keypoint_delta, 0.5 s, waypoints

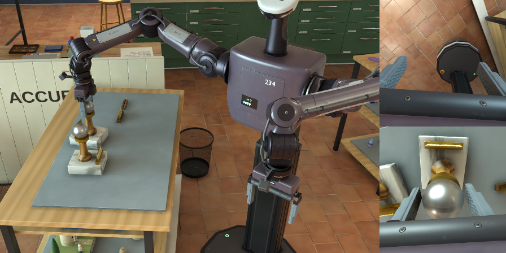R -415 864 1457, 0 100 0, 13 0 99, 68. L 227 761 781, 0 100 0, -80 0 59, 110. Base. Camera 1031, 1 54 84, 100 -2 0

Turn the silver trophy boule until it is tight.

R501446502495499477500499520 L500500500500499501500500501 B500500500
